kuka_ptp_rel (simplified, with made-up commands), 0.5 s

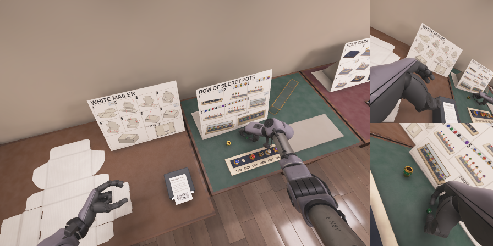R joints 21 29 51 61 -54 -63, 508 -478 2, 0 0 -100, 87 50 0, 11, tips 16 28 108, 23 65 109, 5 43 74, -11 40 66, -27 38 59. L joints -26 23 135 51 -52 52, 369 170 237, 8 -90 -43, -95 -20 23, 48, tips 15 -16 124, 23 -78 126, 5 -78 125, -11 -40 66, -27 -37 59. Torso joints 581. Base. Head -17 60. Camera 223 -20 877, 47 -15 -87, -30 -96 0

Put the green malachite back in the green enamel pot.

R: PTP_REL {A1 0.82, A2 -0.24, A3 -1.77, A4 0.29, A5 0.38, A6 -1.24}
R: GRIP(8.3)
R: SET_thumb({thumb_x 0.1, thumb_y 2.5, thumb_z 0.5})
R: SET_index({index_x 0.0, index_y -3.1, index_z 1.2})
L: GRIP(48.0)
